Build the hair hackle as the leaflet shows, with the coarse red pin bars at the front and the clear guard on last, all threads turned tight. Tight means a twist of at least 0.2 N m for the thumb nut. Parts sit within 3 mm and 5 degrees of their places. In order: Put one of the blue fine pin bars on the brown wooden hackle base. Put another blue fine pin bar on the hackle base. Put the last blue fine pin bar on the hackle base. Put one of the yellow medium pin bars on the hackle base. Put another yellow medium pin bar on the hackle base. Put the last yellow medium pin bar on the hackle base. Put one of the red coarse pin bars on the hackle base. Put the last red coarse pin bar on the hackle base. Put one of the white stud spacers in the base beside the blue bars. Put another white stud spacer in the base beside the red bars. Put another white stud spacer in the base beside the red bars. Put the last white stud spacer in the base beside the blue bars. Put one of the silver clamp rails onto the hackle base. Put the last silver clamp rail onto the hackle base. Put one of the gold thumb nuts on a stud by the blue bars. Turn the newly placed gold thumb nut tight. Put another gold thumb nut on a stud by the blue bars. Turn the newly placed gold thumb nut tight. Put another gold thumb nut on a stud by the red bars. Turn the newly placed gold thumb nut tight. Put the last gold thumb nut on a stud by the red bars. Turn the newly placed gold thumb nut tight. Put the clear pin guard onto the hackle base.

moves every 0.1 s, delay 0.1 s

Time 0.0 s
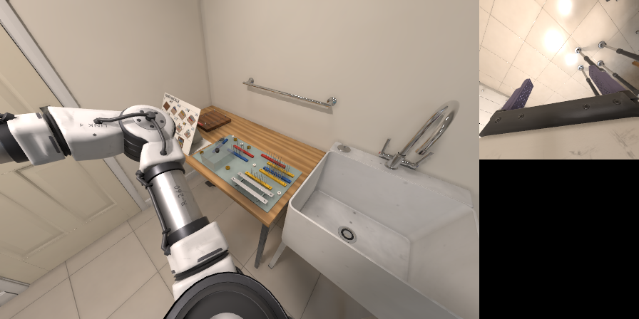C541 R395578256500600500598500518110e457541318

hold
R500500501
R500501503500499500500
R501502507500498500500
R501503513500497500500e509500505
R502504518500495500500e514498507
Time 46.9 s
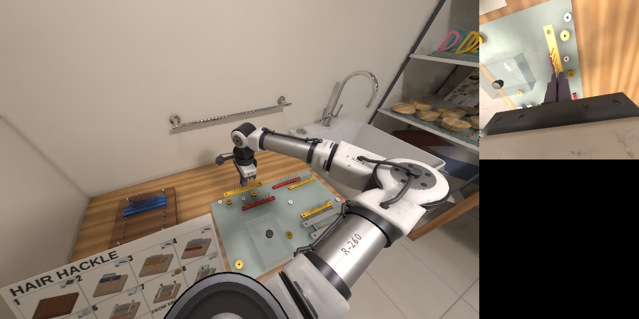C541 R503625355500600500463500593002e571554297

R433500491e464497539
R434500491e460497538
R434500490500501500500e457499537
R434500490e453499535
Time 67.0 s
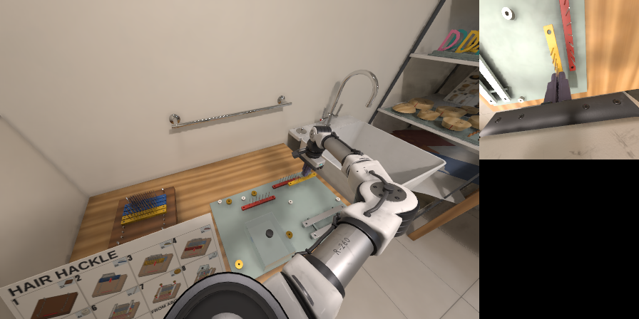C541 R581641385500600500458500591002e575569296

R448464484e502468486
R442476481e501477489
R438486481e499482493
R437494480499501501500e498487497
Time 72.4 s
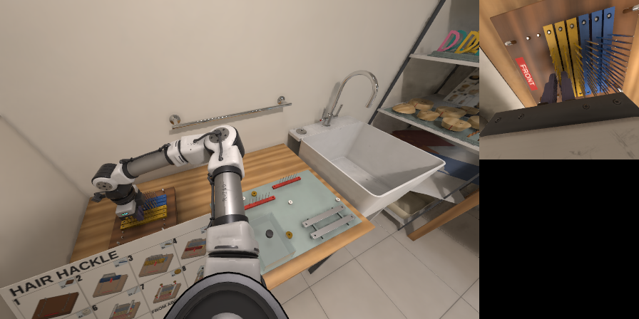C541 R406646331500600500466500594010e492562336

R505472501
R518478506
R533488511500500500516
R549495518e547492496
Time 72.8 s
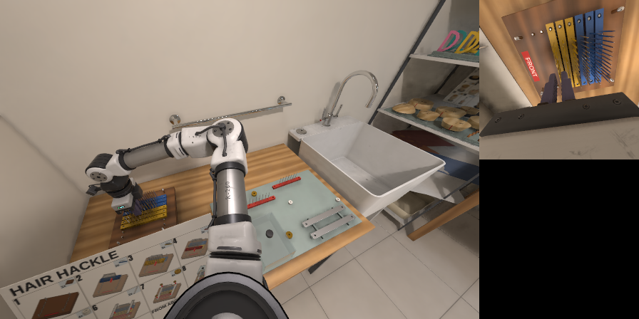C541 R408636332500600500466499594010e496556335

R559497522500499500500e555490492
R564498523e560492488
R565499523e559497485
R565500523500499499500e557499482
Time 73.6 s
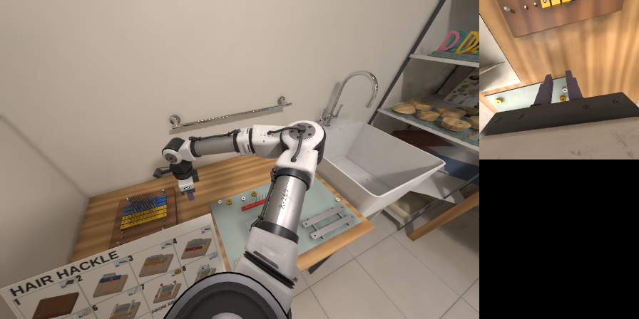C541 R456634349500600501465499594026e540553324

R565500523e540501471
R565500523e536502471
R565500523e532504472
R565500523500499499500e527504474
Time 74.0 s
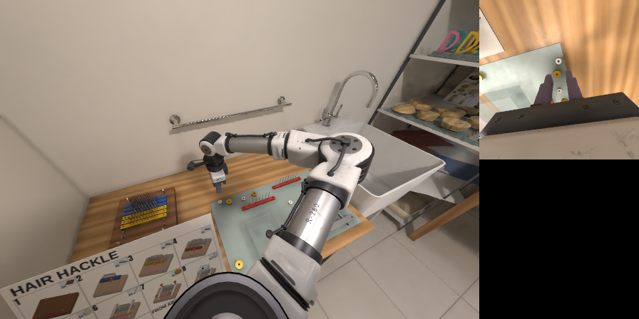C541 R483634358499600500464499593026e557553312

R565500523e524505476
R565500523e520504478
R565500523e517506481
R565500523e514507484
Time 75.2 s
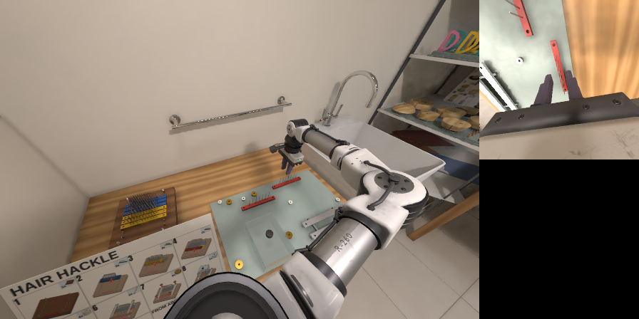C541 R560636385500600500461500592026e573564297

R509513504e499507504
R502508501
R500503500500500500500
hold
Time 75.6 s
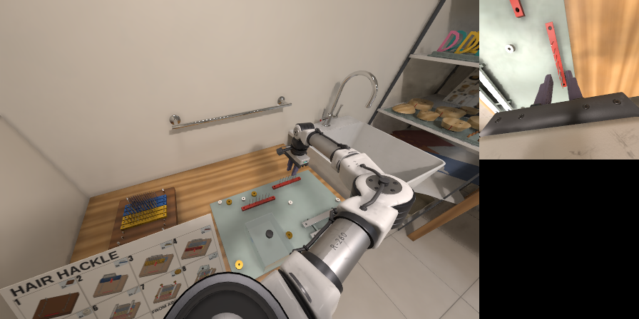C541 R566641388500600500461500592026e573568299

hold
R500507501
R500514500
R500521500
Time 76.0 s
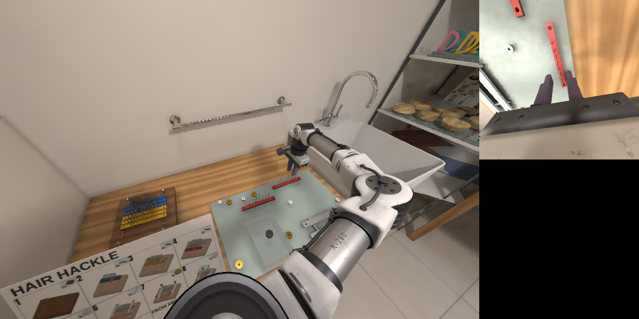C541 R566642388500600500461500592026e573568299

R499523500
R500519500
R500513500500500500474
R500506500
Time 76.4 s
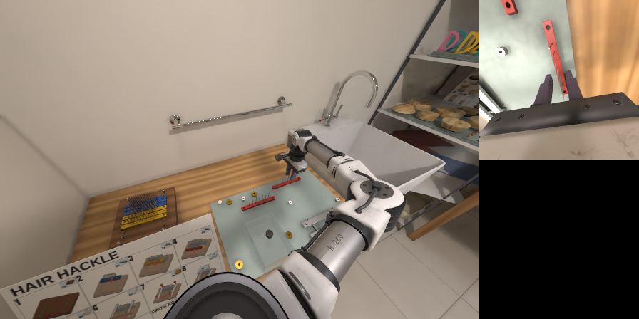C541 R566651388500600500461500592026e573573300

hold
R500500500
hold
hold
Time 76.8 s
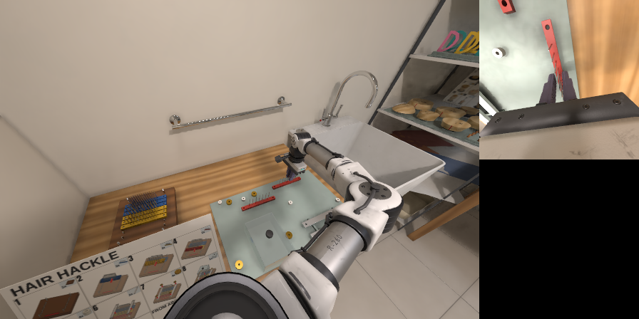C541 R566652388500600500461500592006e573574300

R500499500
R499493500e499492501
R498484499
R492468497
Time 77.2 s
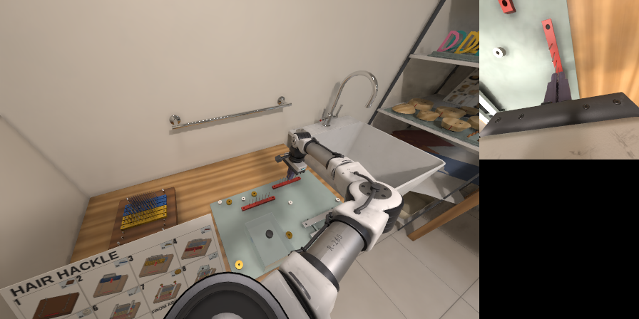C541 R566651388500600500461500592002e572573300

R483457493
R469452488e502470490
R457456483e500467490
R446465479e498470492
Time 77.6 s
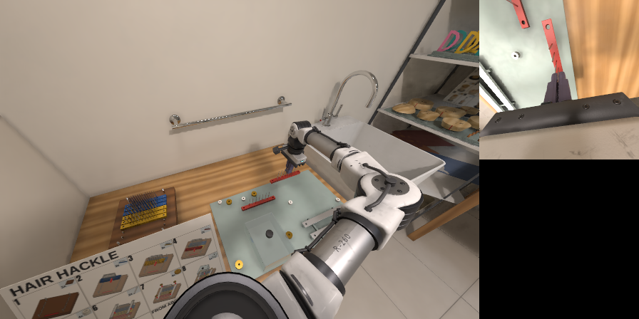C541 R559636385500600501461500592002e573564297

R441476477499501500500e497477495
R437487476e496484499
R435495475e494487503
R434500475e491490508
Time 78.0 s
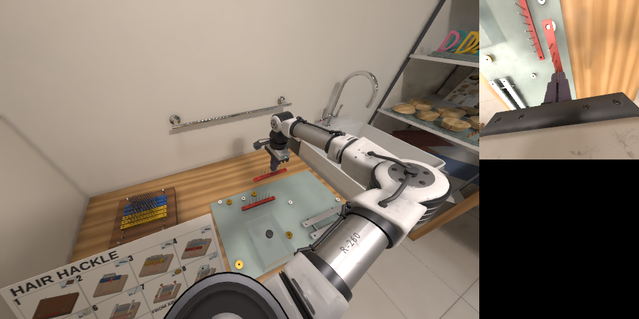C541 R537625377501600500462500592002e572554295

R434501475500501501500e489491511
R434500475e486493515
R435500474e487506520
R435500475e485511524
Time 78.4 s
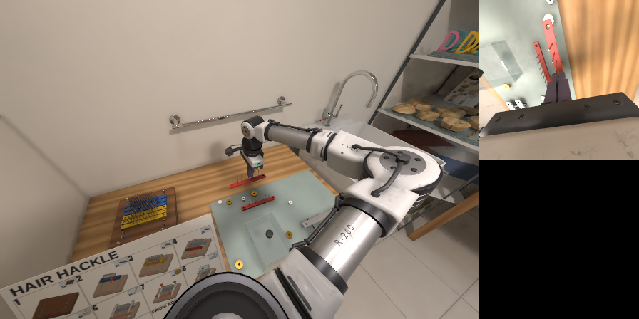C541 R510625366500600501463499593002e568550299

R435501475499501500500e479505527
R435500475e471496529
R435499475e467494529
R435500475e463495530
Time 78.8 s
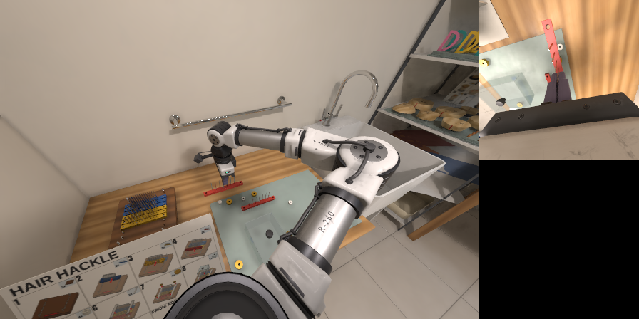C541 R484625356501600500464500593002e559551309

R435501475500501501500e458496530
R435500475e455497529
R435500475e451498527
R435499475e447498525
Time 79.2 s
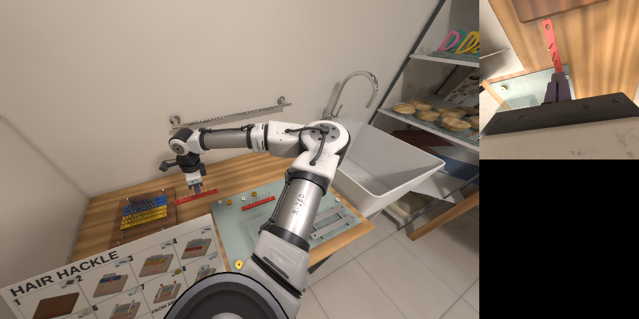C541 R458625346500600500464500593002e543550321

R435500475500501500500e443499523
R435501475e441501520
R436502476e440504516
R442503477e444505511
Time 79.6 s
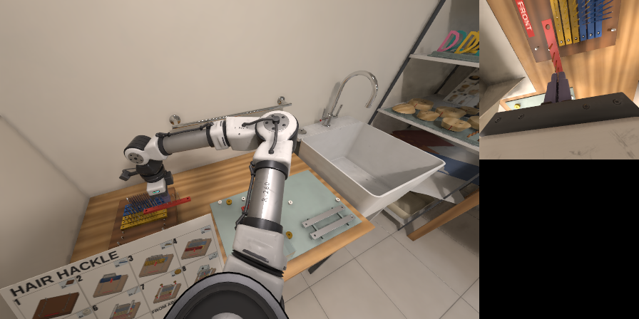C541 R432626336501600500465500594002e520549330

R449504480e449503506
R464510486500501501500
R477516492
R491528497
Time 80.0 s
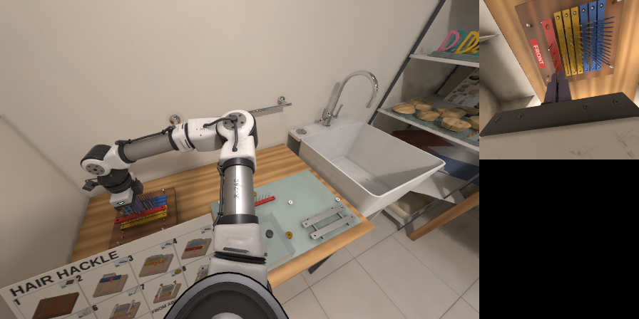C541 R412628328501600500466500594002e500551333

R497534499
R500531500e495513503
R500520500e498508502
R500509500e499504501
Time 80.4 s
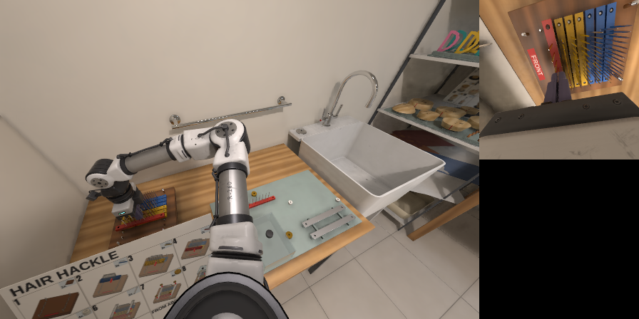C541 R409639327500600500466500594002e496558335

Re499501500
hold
hold
hold
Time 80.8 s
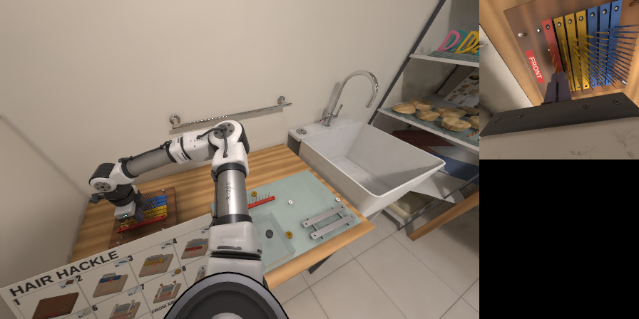C541 R409642327500600500466500594002e495558335

R501502500
R501505500
R501508499
R500508499
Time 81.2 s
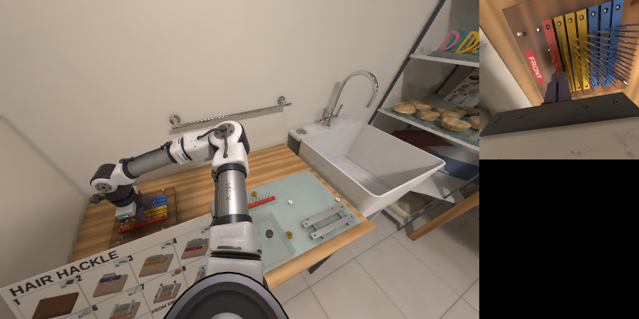C541 R409643327500600500466500594002e495559335

R500508500
R500507500
hold
hold
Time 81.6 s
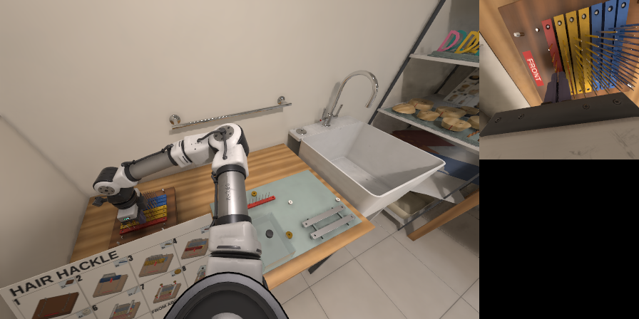C541 R409646327500600500466500594002e495561336

R500500500
hold
hold
R500501500
R500502500
hold
hold
R500502500500500500510
R500502500500500500508
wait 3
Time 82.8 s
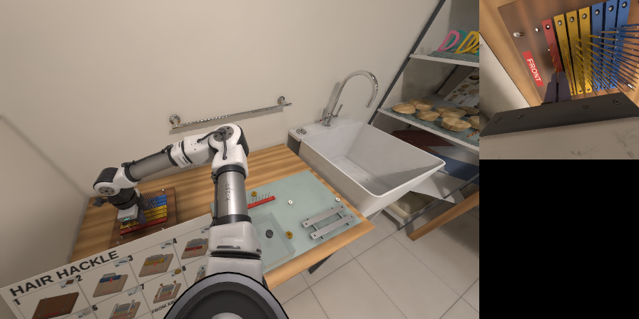C541 R409647327500600500466500594010e495561336

hold
R500496500
R500490500
R500481500
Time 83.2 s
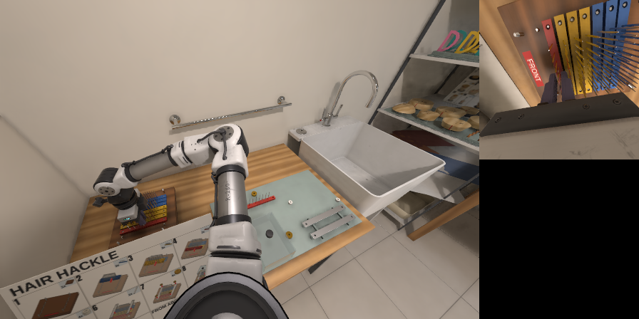C541 R409646327500600500466500594010e495561336

R500473500e504485497
R507473502e509482496
R520481505
R537491510500499500516
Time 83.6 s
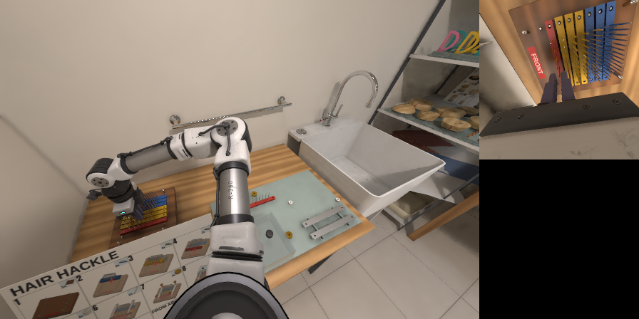C541 R411636328500600500466500594010e497556335

R552495514e552494494
R560497516e559492489
R564498516e561493484
R565500516e561496480
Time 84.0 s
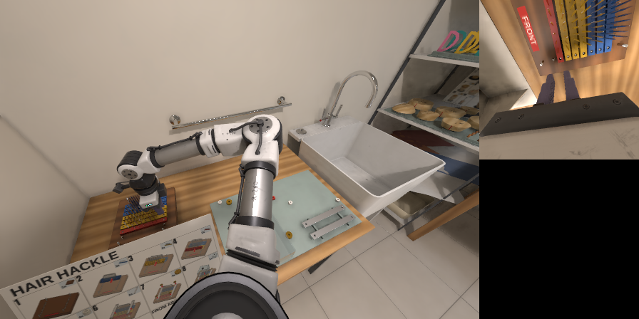C541 R432634333499600500465499594025e516553332

R565500516e559497476
R565500517500499499500e555498473
R565500517e553498469
R565500516e550499466
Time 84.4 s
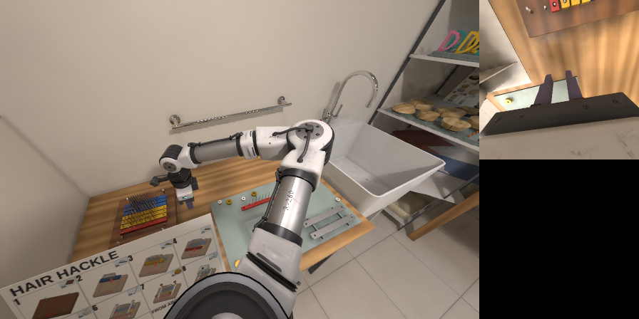C541 R458634340500600501464499593026e540551323

R564500516e547500464
R564500516e542501463
R565501517e537501463
R565501517500499500500e533502463
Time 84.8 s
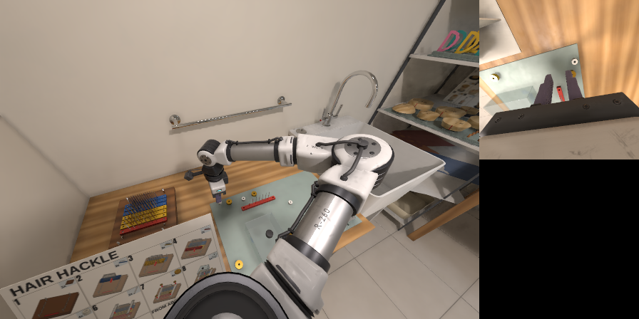C541 R484634346500600500464500593026e560551309

R565501517e529503464
R564503516e524504467
R562505516500500499500
R556507514
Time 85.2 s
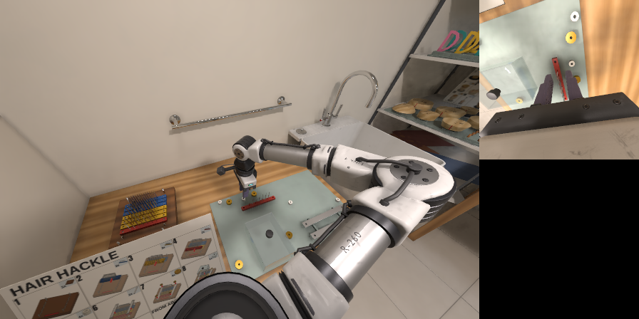C541 R509635353499600500463500593026e572553294

R546510512e512509483
R531513508e507508491
R516513504e503506497
R505510501
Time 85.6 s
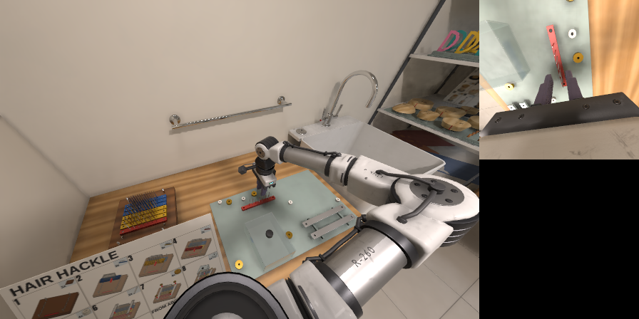C541 R526639357500600500463500593026e577556287

R500506500500499500500
hold
hold
hold
R500506500
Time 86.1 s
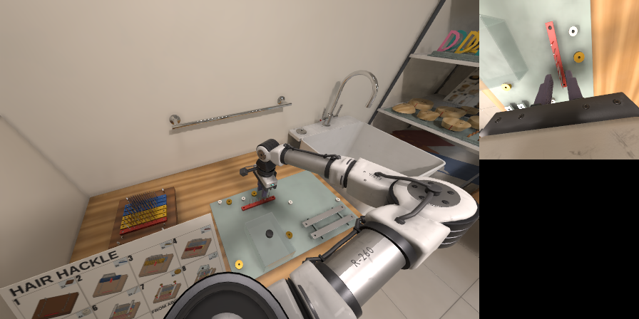C541 R526641357500600500463500593026e578558287

R500513500
R500520500
R500522500
R500519500e499507505
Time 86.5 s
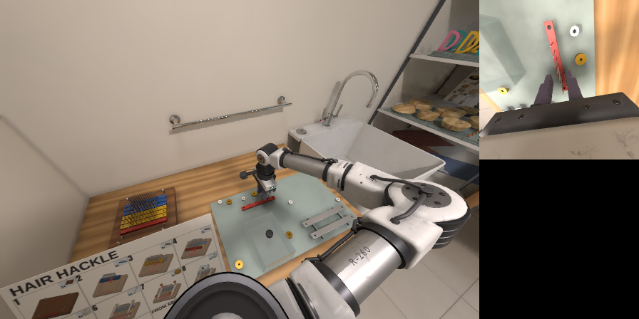C541 R526648357500600500462500593026e578562288

R500512500500501500474e499503503
R500505500
R500502500
hold
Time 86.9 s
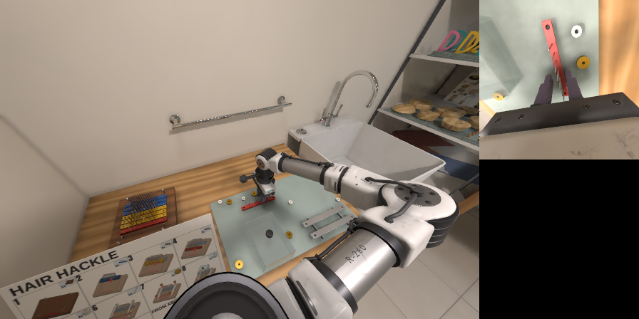C541 R526651357500600500463500593026e578563289

hold
hold
R500499500
R500493500
